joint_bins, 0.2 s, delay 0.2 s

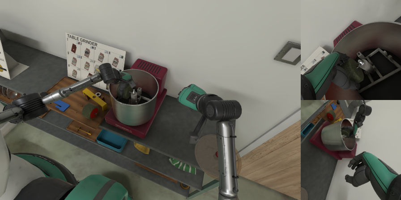R joints 20 62 9 118 81 -77 -53, 475 -328 359, 53 -22 -82, 37 93 -1, 26, tips 15 26 124, 21 67 125, 4 67 125, -13 68 122, -27 70 109. L joints 54 11 -51 89 19 -88 46, 562 -7 209, 1 2 -100, -100 7 -1, 77, tips 16 -2 125, 21 -94 126, 4 -94 126, -13 -94 122, -28 -93 107. Torso joints 336. Base. Camera 68 -275 833, 60 16 -78, 34 -94 8

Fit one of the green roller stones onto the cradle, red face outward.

128 128 128 128 128 128 128 69 128 128 128 128 128 128 128 128 128 128 128 128 128 128 128 124 128 126 125 125 134 129 165 128 128 128 128 128 128 128 128 128 128 128 128 128 128 128 128 128 128 128
